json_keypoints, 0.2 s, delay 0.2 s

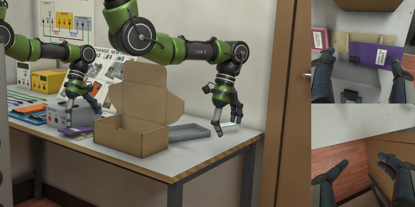R 554 -364 114, 34 3 -94, 94 -1 34, 68, tips 0 -43 145, 12 42 146, -12 42 146. L 382 165 61, 19 -14 -97, -98 -7 -18, 126, tips 0 73 146, 12 -73 147, -12 -73 147. Base. Camera -547 -1088 494, 71 67 -24, 69 -72 3
{"right": {"points": [513.6, -366.9, 226.7, 513.2, -363.4, 99.0, 595.8, -364.0, 128.9], "thumb": [0.0, -43.3, 145.2], "index": [11.5, 41.6, 146.4], "middle": [-11.5, 41.6, 146.4]}, "left": {"points": [359.9, 181.6, 177.3, 310.7, 159.5, 47.6, 454.0, 169.9, 73.7], "thumb": [0.0, 73.0, 146.2], "index": [11.5, -73.0, 147.4], "middle": [-11.5, -72.8, 147.3]}, "base": [0.0, 0.0, 0.000]}

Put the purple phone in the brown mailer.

{"right": {"points": [513.7, -366.7, 226.7, 513.2, -363.4, 98.9, 596.0, -363.9, 128.9], "thumb": [0.0, -43.6, 145.2]}, "left": {"points": [343.7, 184.1, 183.2, 313.4, 170.4, 52.1, 433.1, 156.9, 85.3], "thumb": [0.0, 60.9, 145.0], "index": [11.5, -60.4, 146.3], "middle": [-11.5, -59.2, 146.2]}, "base": [0.1, 0.0, 0.000]}
